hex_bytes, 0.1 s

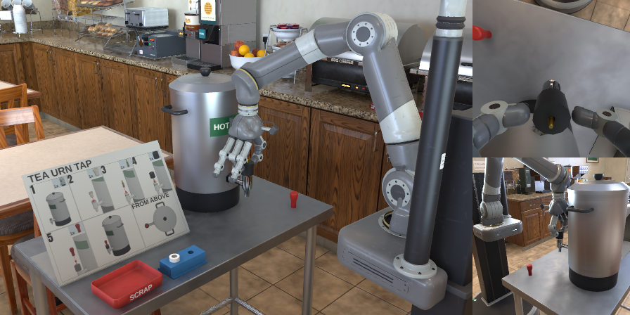R 36 580 1463, 0 100 0, -57 0 -82, 47, tips 0 -36 158, 30 122 160, 0 34 160, -30 124 157. Camera 759, 0 35 94, 100 0 0

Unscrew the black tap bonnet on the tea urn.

8048037F87FE7FFA64B8E80083A8008007EC8088007D6808800800800
